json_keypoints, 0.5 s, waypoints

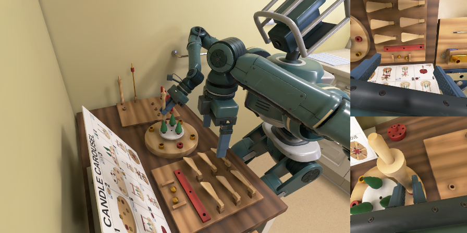R 493 -105 905, 69 16 -70, 22 -98 0, 15. L 400 280 1063, 0 1 -100, 0 100 1, 110. Base. Camera 563 660 1388, -13 -82 -55, -99 15 2
{"right": {"points": [410.1, -124.2, 989.8, 489.5, -88.3, 905.4, 497.1, -122.3, 905.4]}, "left": {"points": [400.5, 279.5, 1182.7, 400.2, 345.1, 1063.0, 400.4, 215.1, 1062.4]}, "base": [0.0, 0.0, 0.000]}

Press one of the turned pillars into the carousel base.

{"right": {"points": [410.1, -124.1, 981.7, 491.1, -95.5, 897.3, 495.5, -115.0, 897.3]}, "left": {"points": [400.3, 279.5, 1182.9, 400.1, 345.1, 1063.2, 400.3, 215.1, 1062.6]}, "base": [0.0, -0.2, 0.000]}
